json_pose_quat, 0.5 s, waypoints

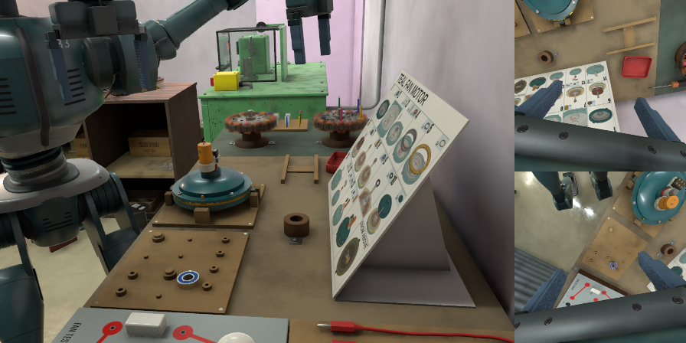R 345 69 289, 0 0 -100, 0 100 0, 110. L 359 493 297, 6 6 -100, -35 94 4, 110. Base. Camera 1000 -126 386, -76 54 -36, 60 80 -5
{"right": {"position": [0.345, 0.069, 0.289], "rotation": [0.000, 0.000, -1.000, -0.001], "gripper": 0.110}, "left": {"position": [0.359, 0.493, 0.297], "rotation": [0.035, -0.178, 0.983, 0.026], "gripper": 0.110}, "base": [0.000, 0.000, 0.000]}

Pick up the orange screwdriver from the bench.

{"right": {"position": [0.346, 0.069, 0.289]}, "left": {"position": [0.326, 0.579, 0.283], "rotation": [0.070, -0.426, 0.901, 0.047]}}
